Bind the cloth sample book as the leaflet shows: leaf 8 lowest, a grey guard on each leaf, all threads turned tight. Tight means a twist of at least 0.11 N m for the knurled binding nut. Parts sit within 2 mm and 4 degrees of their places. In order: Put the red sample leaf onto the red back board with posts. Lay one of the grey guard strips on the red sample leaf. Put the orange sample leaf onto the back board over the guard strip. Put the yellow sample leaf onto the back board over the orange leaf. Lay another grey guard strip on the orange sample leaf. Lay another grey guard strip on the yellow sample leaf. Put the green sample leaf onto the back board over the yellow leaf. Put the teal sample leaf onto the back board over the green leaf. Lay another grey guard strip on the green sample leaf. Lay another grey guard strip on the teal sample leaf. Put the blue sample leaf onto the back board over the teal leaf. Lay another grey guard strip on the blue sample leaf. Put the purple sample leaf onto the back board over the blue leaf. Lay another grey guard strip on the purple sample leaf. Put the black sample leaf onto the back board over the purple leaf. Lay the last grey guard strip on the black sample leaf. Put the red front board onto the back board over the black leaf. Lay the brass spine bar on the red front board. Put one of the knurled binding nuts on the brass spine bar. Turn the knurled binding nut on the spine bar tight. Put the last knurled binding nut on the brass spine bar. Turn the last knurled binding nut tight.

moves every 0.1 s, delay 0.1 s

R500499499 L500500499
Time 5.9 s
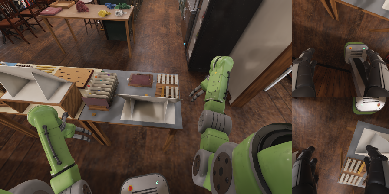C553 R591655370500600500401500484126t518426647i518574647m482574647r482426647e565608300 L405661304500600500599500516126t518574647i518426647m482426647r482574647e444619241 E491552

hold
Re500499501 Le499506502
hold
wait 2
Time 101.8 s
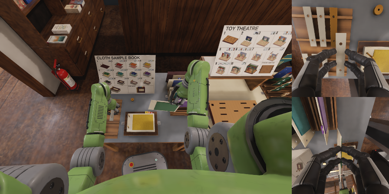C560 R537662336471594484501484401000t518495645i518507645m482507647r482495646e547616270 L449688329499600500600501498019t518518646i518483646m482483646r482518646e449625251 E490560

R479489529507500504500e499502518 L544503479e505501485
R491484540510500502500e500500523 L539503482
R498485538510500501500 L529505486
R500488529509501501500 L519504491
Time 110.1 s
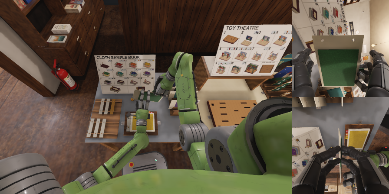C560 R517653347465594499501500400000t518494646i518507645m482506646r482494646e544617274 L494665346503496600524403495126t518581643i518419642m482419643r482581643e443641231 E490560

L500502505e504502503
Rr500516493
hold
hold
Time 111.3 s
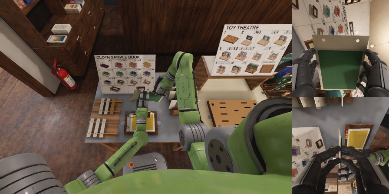C560 R518653347465594499501500400000t518494646i518507645m482506646r482494646e544616274 L494665347503495600523403495124t518570648i518430647m482430647r482570647e444641232 E490560

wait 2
Rt500505497i500490495m500490495r500509496
R500498499t500499500i500499500m500500501r500501500 L500498499
Ri500501500m500501500r500499500
Rt500499500i500501500m500502500r500499500
Rt500498500i500502499m500502499r500498499
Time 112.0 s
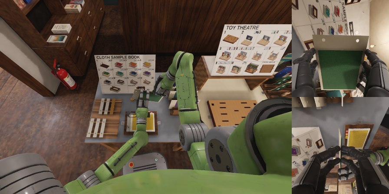C560 R518652347465594499501500400000t518493646i518509646m482508647r482492647e544616274 L494665347503495600523403495124t518570648i518430647m482430647r482570648e444641231 E490560

R500498499t500497500m500502500r500498500
R503490499t500495500i500506500m500505500r500494500 L499501499
R508482499500500499500t500495500 L498503499
R517481501500500497500i500503501m500504500 L497505497496500500500
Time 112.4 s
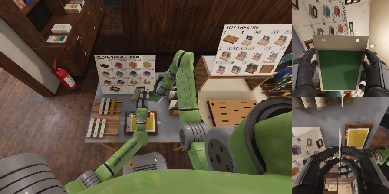C560 R519649347466594499501500400010t518488646i518514646m482512647r482487646e545614275 L494666347503495600522403495124t518570648i518430647m482430647r482570648e444641231 E490560

R525485504500500495500 L496507494491499499500
R533498508500500492500 L494506489483498498500
R539512510500500490500 L493505484475496497500
R542519511500500488500 L494504482470496497500
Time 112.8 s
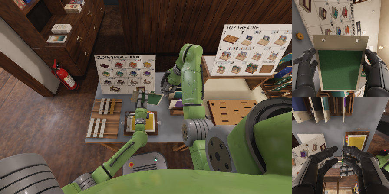C560 R532648351475597499501499400012t518486646i518514646m482514647r482486646e546610277 L492669344500517598520404517124t518570648i518430647m482430647r482570648e440638228 E490560

R543521512501500487500e502500505 L495505481468496497500e496489495
R543520512501500487500e505503509 L494506482468496497500
R543520512501500488500e505505509 L495506482468496496500e507491504
R544519512501500489500 L494506482468496496500
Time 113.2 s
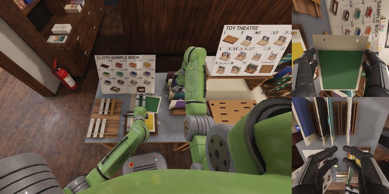C560 R550658356491600499501499400012t518486646i518514646m482514647r482485646e548612281 L489674336496558581514420558124t518570648i518430647m482430647r482570648e440635227 E490560

R544520511501500491500 L494507482468496497500
R545516512501500494500 L493508483469496497500
R545515511 L493512484469496497500
R537512509 L493517486471496497500
